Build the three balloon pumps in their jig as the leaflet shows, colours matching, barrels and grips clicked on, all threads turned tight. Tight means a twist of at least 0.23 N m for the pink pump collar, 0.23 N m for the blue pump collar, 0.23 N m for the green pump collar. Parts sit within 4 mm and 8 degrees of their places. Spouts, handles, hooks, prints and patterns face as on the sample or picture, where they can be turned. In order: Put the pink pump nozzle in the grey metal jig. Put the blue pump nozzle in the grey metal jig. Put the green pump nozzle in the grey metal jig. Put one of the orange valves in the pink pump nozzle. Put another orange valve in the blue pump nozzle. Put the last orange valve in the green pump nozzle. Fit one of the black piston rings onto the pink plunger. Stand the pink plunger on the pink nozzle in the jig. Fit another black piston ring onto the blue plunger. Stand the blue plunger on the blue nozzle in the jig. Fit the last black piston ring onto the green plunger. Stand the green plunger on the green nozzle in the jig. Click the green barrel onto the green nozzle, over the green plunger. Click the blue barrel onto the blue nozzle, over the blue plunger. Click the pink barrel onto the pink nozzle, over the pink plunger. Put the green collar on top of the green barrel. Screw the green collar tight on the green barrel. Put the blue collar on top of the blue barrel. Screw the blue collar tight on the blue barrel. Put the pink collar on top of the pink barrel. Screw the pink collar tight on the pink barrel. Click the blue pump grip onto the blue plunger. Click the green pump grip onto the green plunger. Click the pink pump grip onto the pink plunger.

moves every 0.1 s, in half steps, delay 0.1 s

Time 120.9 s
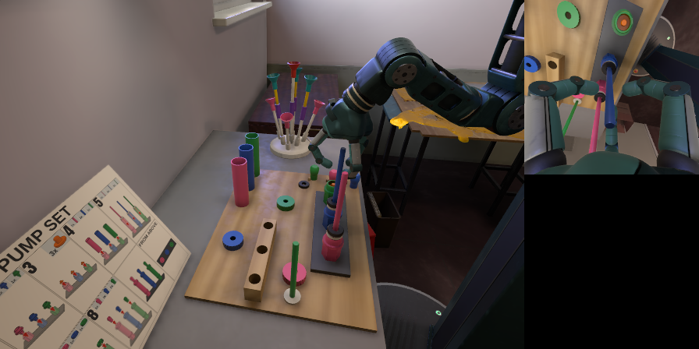C534 R544585381503600499591497459043t500469638i525514638m475514638e620554383

R497418505502520499500
R495440525501520497500
R490464549499518498500
R482488577500522500500
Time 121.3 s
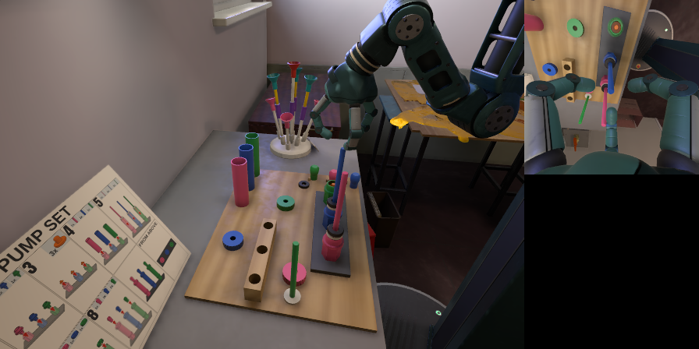C534 R543569386503600499584497445053t500465640i530517640m470517639e606554381

R478506597502526499500
R478524603502526499500
R477538600503526501500
R478554591503528501500
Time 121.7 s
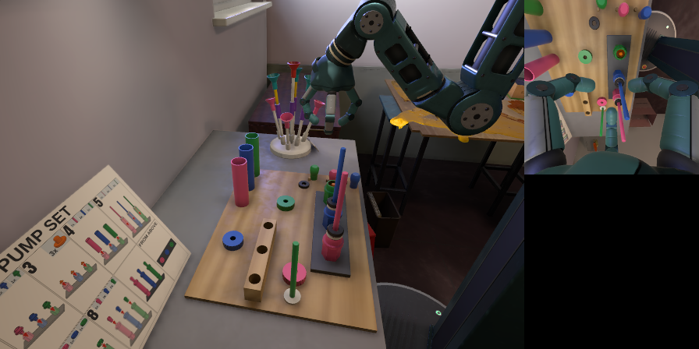C534 R538572405503600498573497432053t500465640i530517640m470517639e602553383

R482570581503528501500
R486584567503528501500
R488594554503526503500
R490602543505526503500
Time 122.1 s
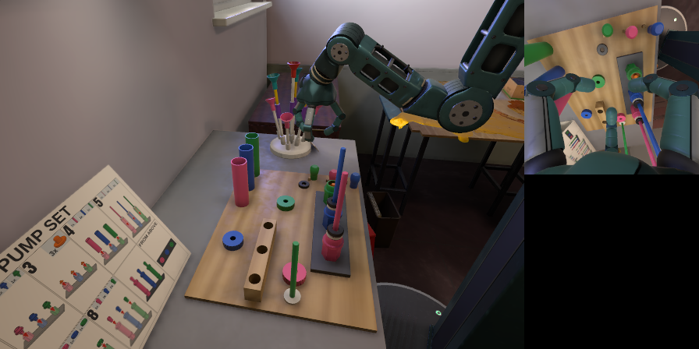C534 R534590423502600498555498417053t500465640i530517640m470517639e601553386

R494606533503528501500
R495608523503528501500
R494610514503526503500
R496604508503524503500
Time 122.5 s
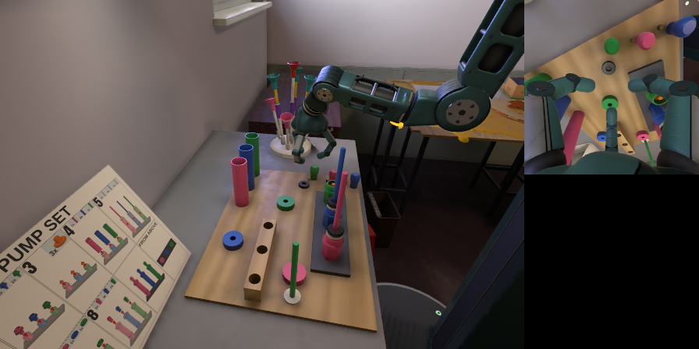C534 R532613428501600499537499407053t500465640i530517640m470517639e599553387

R499590503503522501500
R500564500501514502500
R500538500501506502500
R503520501
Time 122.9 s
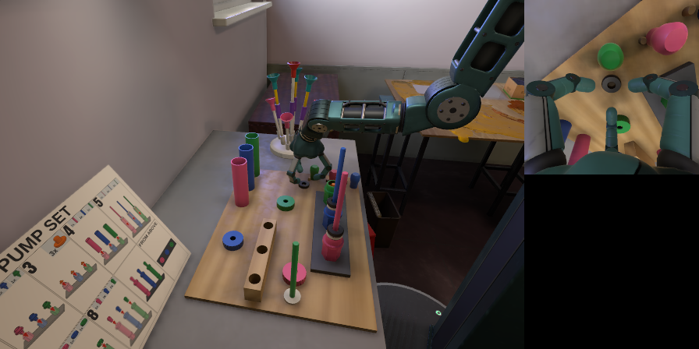C534 R532627429500600499527500404053t500465640i530517640m470517639e596552388

R502508499
R500502500
hold
hold
R499514498t500503497i497498497m502499497
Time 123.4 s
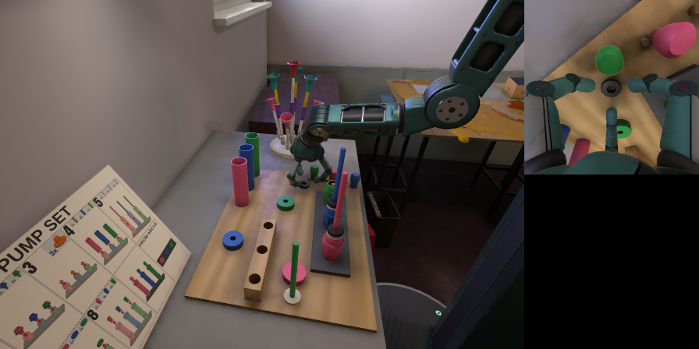C534 R532629429500600500526500404053t500465640i530517640m470517639e596552388

R499526498t500507497i495497497m504497497
R498526501t500506497
R498520501500502500500t500503499i497498499m504498499
R500514500i495497500m505497500
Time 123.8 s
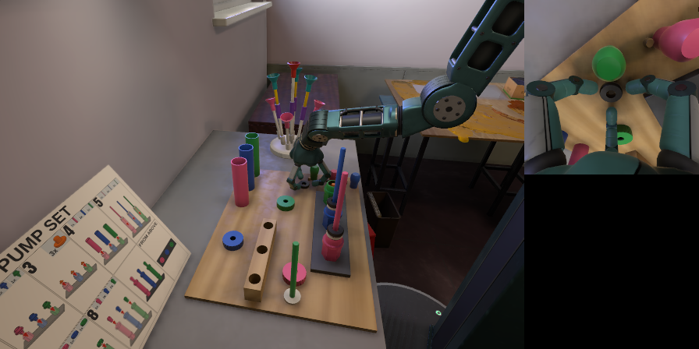C534 R532633429500600500526500404044t500471637i526515637m473515637e594552389

hold
Rt500501500i495497500m504497500
R500502500t500506500i495497500m505497500
Rt500505500i495497500
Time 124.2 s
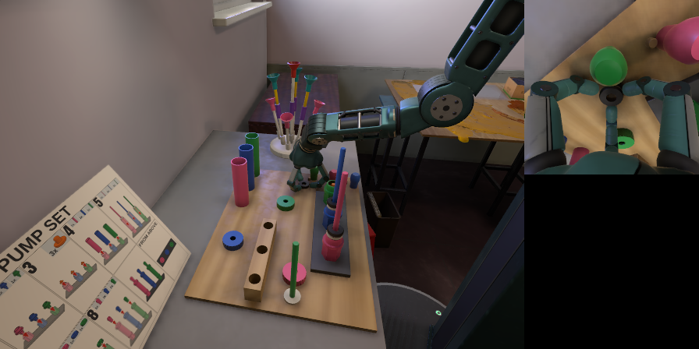C534 R532635429500600500525500403036t500472637i522512637m478513637e593552389

Rt500504500i499500500m501500500
Rt500500499i497498498m503499498
Rt500502497i495497496m505497496
R500500500t500502498i495497497
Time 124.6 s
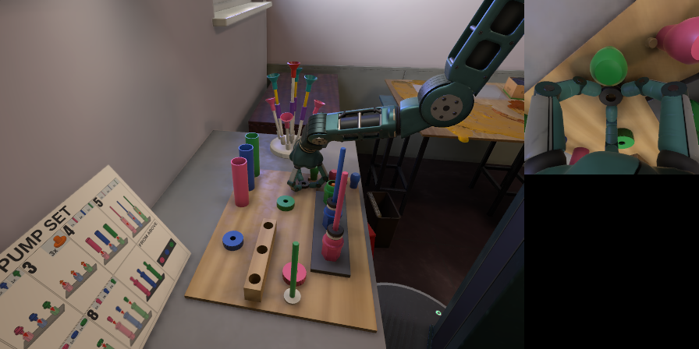C534 R532635429500600500525500403032t500474637i521512637m479512637e593552389

R499484498500498500500m505498498
R499466498t500502499
R498440492500498500500
R494420487500496500500
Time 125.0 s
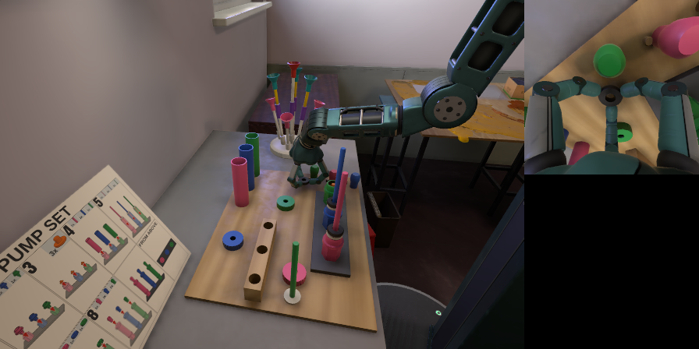C534 R532630428500600500526500404031t500474636i520511636m480512636e595552389

R486410477500494500500
R481408466499494498500
R474412452499494498500
R471418442500494500500
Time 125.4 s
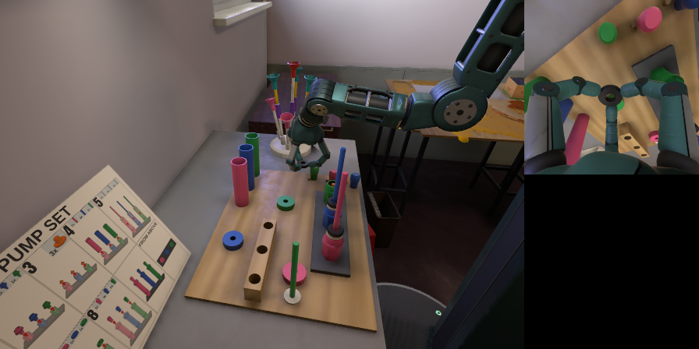C534 R529610422500600500530500405031t500474636i520511636m480511636e598553386

R468428432500494500500
R467438422
R467450414497496499500
R468458412497494499500
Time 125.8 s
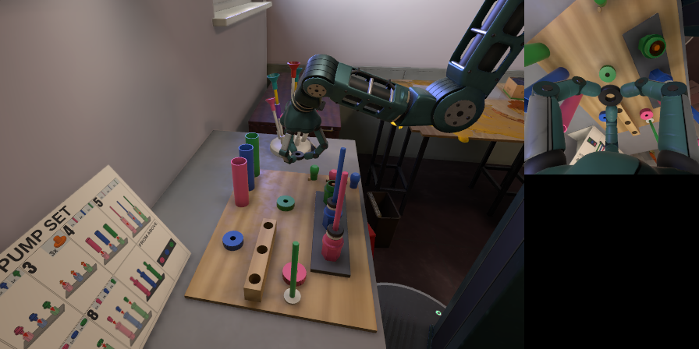C534 R522595407500600501534501406031t500474636i520511636m480511636e594552384

R469464407499494498500
R472470404500494500500
R475476401498494501500
R479482400498494501500
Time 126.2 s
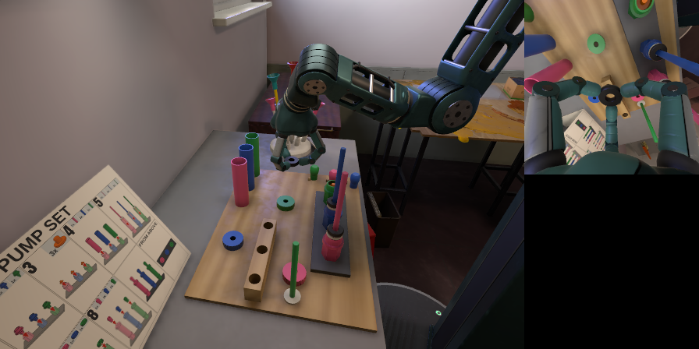C534 R516587383500600501539501408031t500474636i520511636m480511636e585550377

R480486397497494499500
R485488398499494498500
R490492396500494500500
R494496395498494501500
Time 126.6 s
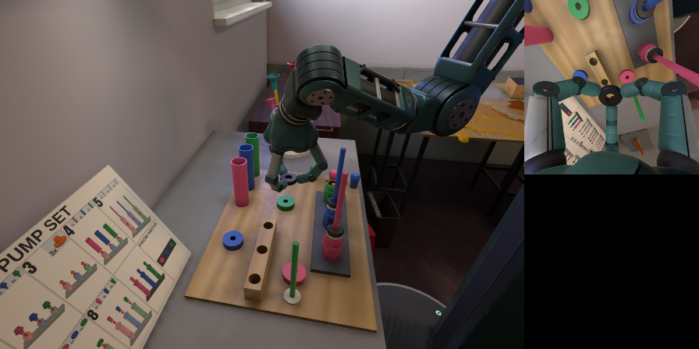C534 R513585363500600501542501409031t500474636i520511636m480511636e580547371

R497498396498494501500
R500498399
R501498410498496501500
R502500428497496499500
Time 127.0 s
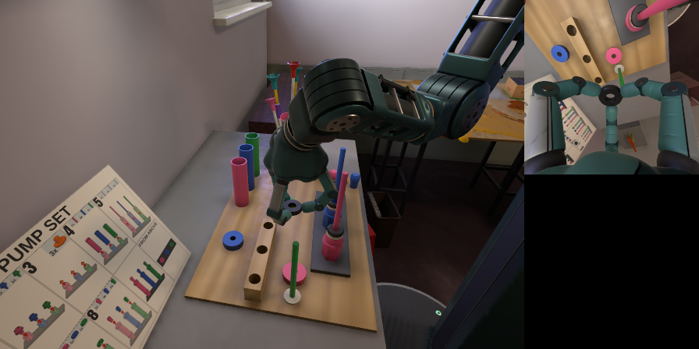C534 R513584341499600501545501411031t500474636i520511636m480511636e576543360

R503506457
R503512482500498500500
R501510496
hold
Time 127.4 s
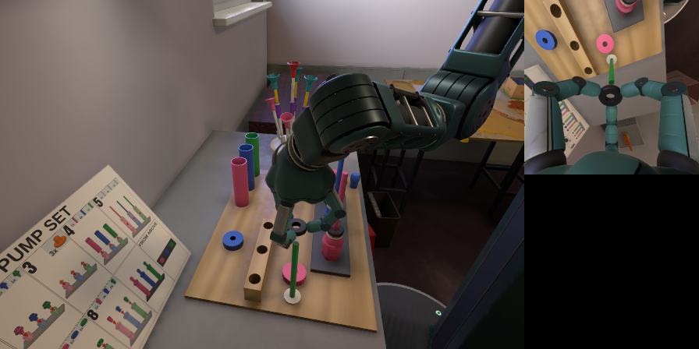C534 R514586332500600501547501412031t500474636i520511636m480511636e575541355

hold
hold
R500516500501500504500
R501530497502500506500
